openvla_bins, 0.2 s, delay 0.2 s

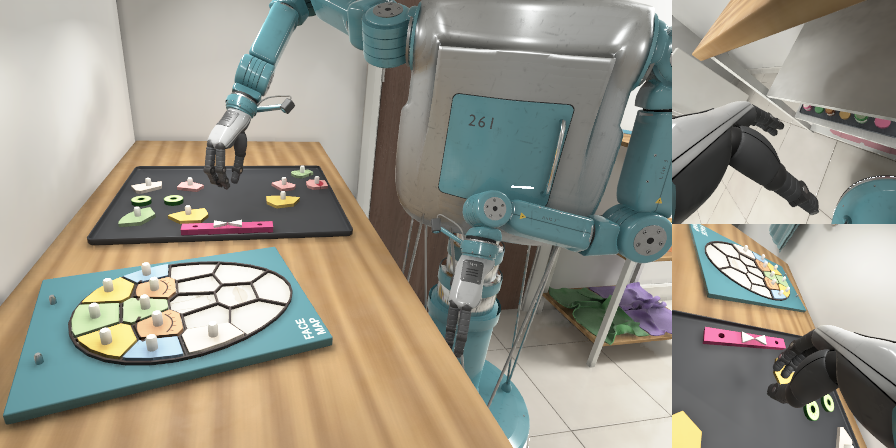R -219 -91 899, -6 91 42, -51 33 -79, 18, tips 15 31 124, 24 63 125, 7 64 125. L 221 190 816, -2 85 53, 31 -50 81, 96, tips 15 12 123, 21 -106 124, 4 -106 125. Base. Camera 1181, 6 -91 -42

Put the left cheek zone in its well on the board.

147 115 159 129 110 120 47 128 128 128 128 128 128 128 128 128 128 128 128 128 128 128 255 128 128 128 128 128 128 128 128 128 128 128 128
